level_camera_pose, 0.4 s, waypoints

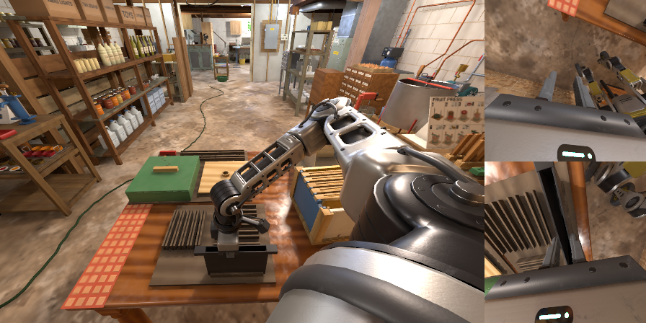R -33 493 265, 0 100 0, 2 0 -100, 20. L -398 316 33, 0 100 0, 99 0 11, 34. Base. Head -46 36. Camera 645, 0 58 81, 100 0 0
R492623316500600500502500400020 L400579258500600500599500511034 B500500500 E500500

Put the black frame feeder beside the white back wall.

R492610316500600500502500400000
